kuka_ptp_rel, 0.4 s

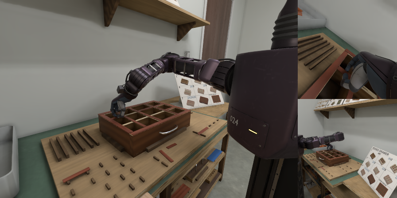R joints 115 64 -122 126 54 -80 116, 474 -267 99, 13 13 -98, 70 -71 0, 4, tips 15 25 91, 16 46 92, 6 38 53, -9 36 47, -18 35 43. Torso joints 551. Base. Camera 370 287 322, -6 -97 -25, -100 6 0

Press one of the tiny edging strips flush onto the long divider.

PTP_REL {A1 1.62, A2 -0.48, A3 -0.42, A4 1.43, A5 1.13, A6 -1.11, A7 1.01}
GRIP(14.4)
SET_thumb({thumb_x 0.1, thumb_y -3.5, thumb_z -0.1})
SET_index({index_x -1.8, index_y 10.9, index_z -0.1})
SET_middle({middle_x 0.0, middle_y -1.2, middle_z 6.0})
SET_ring({ring_x 0.3, ring_y -0.3, ring_z 4.4})
SET_little({little_x -0.3, little_y -2.1, little_z 4.9})
SET_torso({t1 1.3})
